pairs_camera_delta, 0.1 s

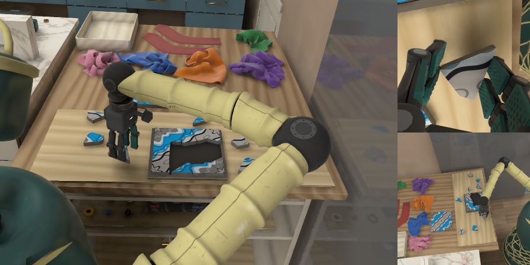R -218 45 1110, -8 79 61, -40 54 -74, 52. Base. Camera 1615, 6 -79 -60

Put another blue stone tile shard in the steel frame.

position x=+46 y=+3 z=+0 rotation rx=-1.6 ry=+14.6 rz=+10.5 grip=-9 | base forward=+0 left=+0 turn_left=+0.0
